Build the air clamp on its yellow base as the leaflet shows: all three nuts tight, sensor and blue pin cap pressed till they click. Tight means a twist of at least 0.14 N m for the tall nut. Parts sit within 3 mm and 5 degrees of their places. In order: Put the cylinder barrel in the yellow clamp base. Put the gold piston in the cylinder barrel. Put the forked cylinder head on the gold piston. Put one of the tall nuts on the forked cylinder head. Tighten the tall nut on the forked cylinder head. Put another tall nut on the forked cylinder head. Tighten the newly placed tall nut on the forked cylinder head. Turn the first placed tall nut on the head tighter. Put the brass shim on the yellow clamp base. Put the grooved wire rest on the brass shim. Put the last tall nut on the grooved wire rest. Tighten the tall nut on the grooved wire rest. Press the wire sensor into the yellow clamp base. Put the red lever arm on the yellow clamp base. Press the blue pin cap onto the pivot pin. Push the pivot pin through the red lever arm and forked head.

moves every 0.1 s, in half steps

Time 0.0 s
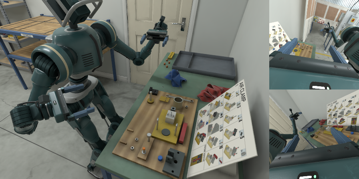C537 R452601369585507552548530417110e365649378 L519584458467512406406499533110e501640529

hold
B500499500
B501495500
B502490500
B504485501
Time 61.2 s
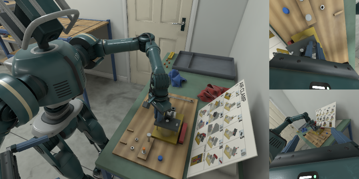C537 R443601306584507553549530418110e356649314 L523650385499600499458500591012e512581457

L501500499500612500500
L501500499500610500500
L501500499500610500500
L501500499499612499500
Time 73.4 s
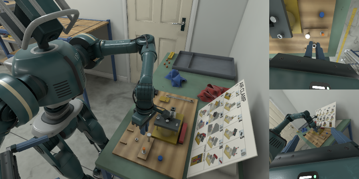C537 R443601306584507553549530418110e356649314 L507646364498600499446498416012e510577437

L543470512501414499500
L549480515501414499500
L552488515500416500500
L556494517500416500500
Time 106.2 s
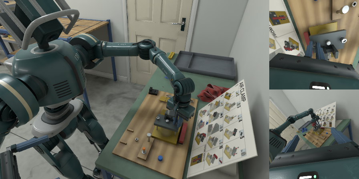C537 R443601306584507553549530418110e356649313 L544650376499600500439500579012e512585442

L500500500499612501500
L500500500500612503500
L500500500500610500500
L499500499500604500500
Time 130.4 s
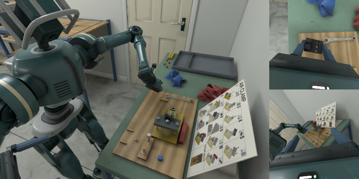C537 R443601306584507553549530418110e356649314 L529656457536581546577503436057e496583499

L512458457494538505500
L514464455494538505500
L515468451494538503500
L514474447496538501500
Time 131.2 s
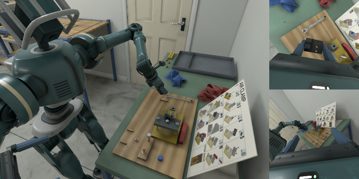C537 R443601306584507553549530418110e356649314 L536645435551585516531499405057e497579498

L515498436499540496500e514492482
L515496436497538494500e514494479
L516498437497538494500e512498481
L516498437498538491500e512498478
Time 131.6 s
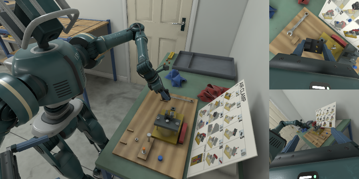C537 R443602306584507553549530418110e356649314 L539645422556583499503497400057e500578493

L513498437499538490500
L513494437501538489500
L515494436499538487500
L513496440499534487500
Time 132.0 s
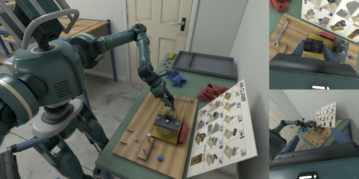C537 R443601306584507553549530418110e356649314 L543645408560578483475498403057e502578488

L511506455499526490500
L507512472500518494500
L502510487
L499504496
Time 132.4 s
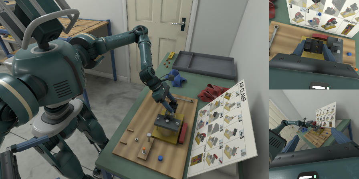C537 R443601306584507553549530418110e356649314 L545647401560575474461499408057e504580485

L500500500499500499500
L500498500
hold
hold
hold
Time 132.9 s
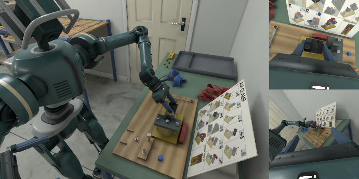C537 R443601306584507553549530418110e356649314 L545647401561575474461499408057e504580485

L497506500
L497512500e503500492
L499518499
L500516500
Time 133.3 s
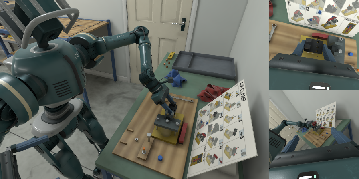C537 R443601306584507553549530418110e356649314 L544650401561575474461499408057e505580484

L497522500
L499524499
L499524499
L500518500
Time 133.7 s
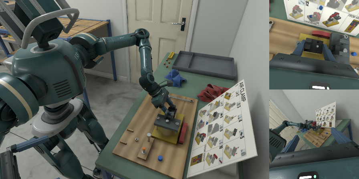C537 R443602306584507553549530418110e356649314 L544655401561575474461499408057e505584483

L499510501
hold
hold
L500500500500500500510
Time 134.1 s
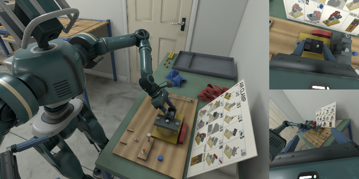C537 R443601306584507553549530418110e356649314 L544656401561575474461499408057e505584483

hold
hold
hold
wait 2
L500476500
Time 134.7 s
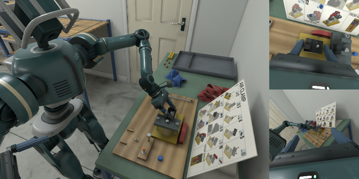C537 R443601306584507553549530418110e356649314 L544656401561575474461499408067e505584483

L500452500e494472511
L500436500e492464510
L497432500500500500460e491464508
L488426492501498504500
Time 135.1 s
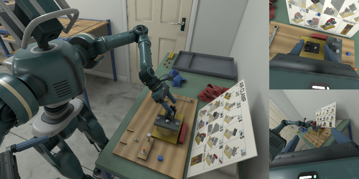C537 R443601306584507553549530418110e356649314 L544644401561575474461499408066e504578485

L471428480501494510500
L444454462502490517500
L421486448504486526500e522470432
L411502440503482530500e524476416
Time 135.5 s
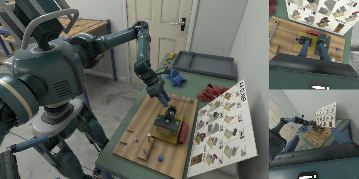C537 R443601306584507553549530418110e356649314 L533635394553582478468496405030e506571478

L410502439503480530500e520480412
L408506440503482530500e516488413
L410508439503482530500e513492416
L415520445503482533500
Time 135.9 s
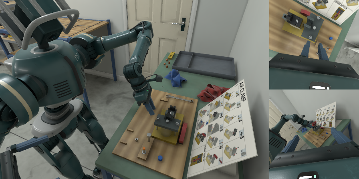C537 R443601306584507553549530418110e356649314 L514635381537592486482492402027e510568459

L423534451504482531500
L440558463506480530500
L456578475507480529500
L471594486507480529500
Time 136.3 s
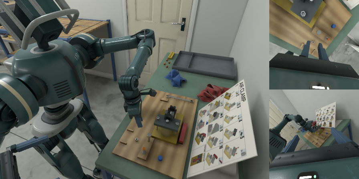C537 R443602306584507553549530418110e356649314 L501646372517598494498494400027e511575446

L479598492506482527500
L485584495506484522500
L489564497505488517500e499538484
L494536497
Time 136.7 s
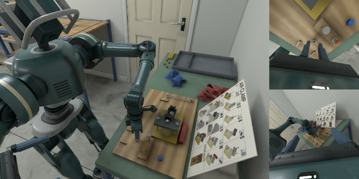C537 R443601306584507553549530418110e356649314 L498664371500600500511500401027e512587441

L497514500500498503500
hold
hold
hold
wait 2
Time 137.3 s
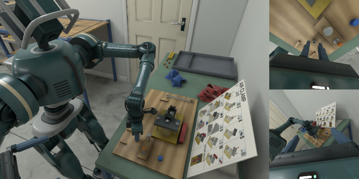C537 R443601306584507553549530418110e356649314 L497666371499600500512500401027e512588441

L500516500
L501530499501498501500
L499534499
L501526499500498500500
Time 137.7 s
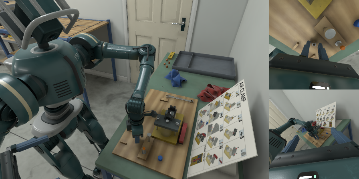C537 R443601306584507553549530418110e356649314 L497671371498600500513501401027e512591440

L500514500
hold
hold
L500500500500500500472
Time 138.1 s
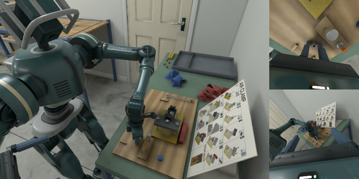C537 R443601306584507553549530418110e356649314 L497672371499600500513500401027e511592439

hold
hold
hold
hold
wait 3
